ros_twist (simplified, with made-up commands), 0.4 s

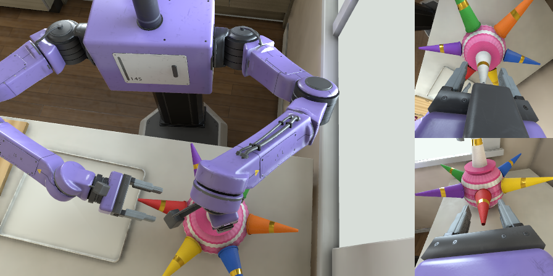R 505 40 137, 14 92 -37, 99 -13 7, 62. L 527 197 242, 1 0 -100, 94 33 1, 73. Base. Camera 642 190 927, -38 -3 -93, -5 100 -1

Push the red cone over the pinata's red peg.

right_twist: {linear: {x: -0.013, y: -0.095, z: 0.107}, angular: {x: 0.00, y: 0.00, z: 0.00}}
right_gripper: {position: 0.094}
left_twist: {linear: {x: -0.013, y: -0.111, z: 0.143}, angular: {x: -0.01, y: 0.01, z: 0.00}}
left_gripper: {position: 0.090}
cmd_vel: {linear: {x: 0.000, y: 0.000}, angular: {z: -0.002}}
